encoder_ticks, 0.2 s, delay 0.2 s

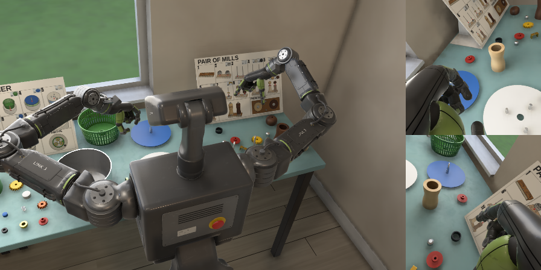R joints 89 70 -72 69 119 -87 -37, 480 -418 220, -19 18 -97, 71 71 -1, 72, tips 15 -12 123, 16 106 124, 6 44 74, -10 40 66, -21 39 59. L joints 100 49 -93 106 112 -52 13, 442 69 204, -28 -26 -92, -67 74 0, 20, tips 17 -22 106, 17 -71 108, 6 -43 74, -10 -40 66, -21 -39 59. Torso joints 370. Base. Camera -544 219 1079, 68 -30 -67, -35 -94 6
3057,2840,1229,2836,3397,1056,1624,72,15,-12,123,16,106,124,6,44,74,-10,40,66,-21,39,59,3185,2600,985,3259,3319,1461,2197,20,17,-22,106,17,-71,108,6,-43,74,-10,-40,66,-21,-39,59,370,0,0,2048

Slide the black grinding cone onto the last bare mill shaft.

3057,2840,1228,2836,3397,1055,1623,72,15,-12,123,15,105,124,6,43,74,-10,40,65,-21,39,60,3149,2708,1014,3125,3451,1327,1905,20,17,-22,106,17,-71,108,6,-43,74,-10,-40,66,-21,-39,59,370,0,0,2048
